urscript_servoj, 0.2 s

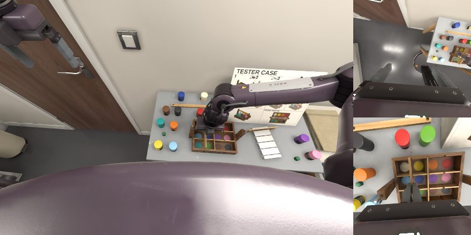R joints 83 39 -117 113 -61 -23 -15, 384 -143 90, 11 -1 -99, -7 -100 0, 3. L joints -10 139 22 109 -77 47 129, 421 333 472, 0 0 -100, 0 -100 0, 110. Torso joints 887. Base. Head 0 62. Camera 120 1 729, 47 0 -88, 0 -100 0
servoj([1.4556, 0.6733, -2.0396, 1.9721, -1.0635, -0.3987, -0.2659]) # right
rq_move(247) # right
servoj([-0.1682, 2.4231, 0.3892, 1.8976, -1.3442, 0.8213, 2.2471]) # left
rq_move(0) # left
set_torso([0.887])
set_base([0.000, 0.000, 0.0000])
set_head([0.0000, 1.0825])

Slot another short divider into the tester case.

servoj([1.4484, 0.6722, -2.0431, 1.9643, -1.0549, -0.4028, -0.2737]) # right
rq_move(255) # right
set_base([0.000, 0.000, 0.0002])
set_head([0.0015, 1.0813])
